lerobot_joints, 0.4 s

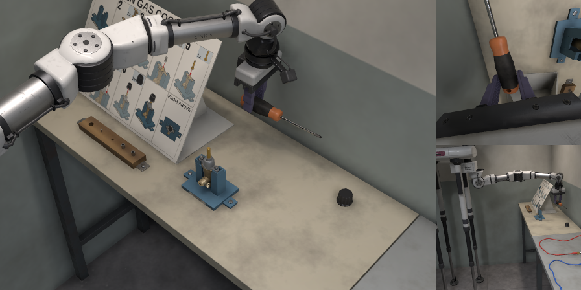R joints -12 95 102 40 -98 -89 -124, 934 -65 129, -1 9 -100, -99 -13 -1, 33. Torso joints 662. Base. Camera 106 -751 1025, 52 50 -69, 69 -72 -1
{"j1.pos": -12.2, "j2.pos": 95.3, "j3.pos": 102.4, "j4.pos": 39.5, "j5.pos": -98.2, "j6.pos": -89.0, "j7.pos": -124.1, "grip.pos": 30, "t1.pos": 661.7, "forward.pos": 0.0, "left.pos": 0.0, "turn_left.pos": 0.0}

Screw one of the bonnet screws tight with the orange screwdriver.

{"j1.pos": -13.7, "j2.pos": 97.3, "j3.pos": 102.7, "j4.pos": 44.2, "j5.pos": -96.8, "j6.pos": -88.6, "j7.pos": -127.3, "grip.pos": 0, "t1.pos": 661.4, "forward.pos": 0.1, "left.pos": 0.0, "turn_left.pos": 0.0}
